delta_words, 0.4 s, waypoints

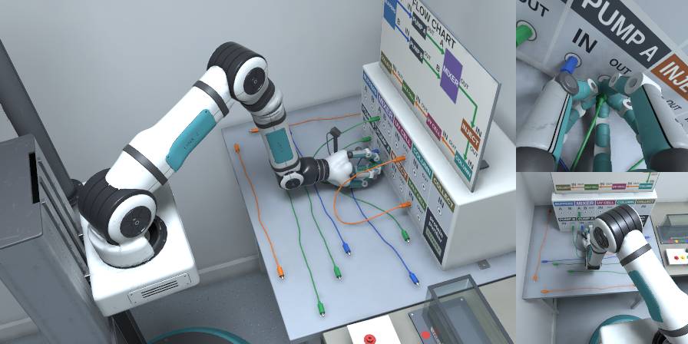R 206 1122 1073, 94 23 24, 17 30 -94, 7, tips 0 -12 144, 12 -4 144, 6 10 144, -6 10 144, -11 -5 144. Camera 1170, -7 72 69, 99 10 0

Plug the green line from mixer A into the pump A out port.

R right 5 up 4 away 2 tipaway 1 tipright 1 close 7t500511493i485505490m490486489r510485489l517507489
